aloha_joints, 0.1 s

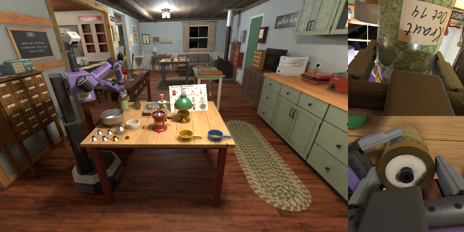R joints 122 -5 49 89 -31 -64 111, 456 52 170, 0 0 -100, -44 -90 0, 94. L joints 66 41 80 76 145 80 -140, 457 58 113, -34 -93 -18, 94 -34 0, 92. Torso joints 763. Base. Camera -140 -1699 730, 54 72 -43, 79 -61 -2
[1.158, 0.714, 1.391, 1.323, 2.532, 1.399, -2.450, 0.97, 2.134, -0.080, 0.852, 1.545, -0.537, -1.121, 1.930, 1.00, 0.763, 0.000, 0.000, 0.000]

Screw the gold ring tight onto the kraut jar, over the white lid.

[1.158, 0.713, 1.390, 1.322, 2.531, 1.398, -2.449, 0.87, 2.101, -0.052, 0.887, 1.546, -0.586, -1.153, 1.795, 0.88, 0.764, 0.000, 0.000, 0.000]
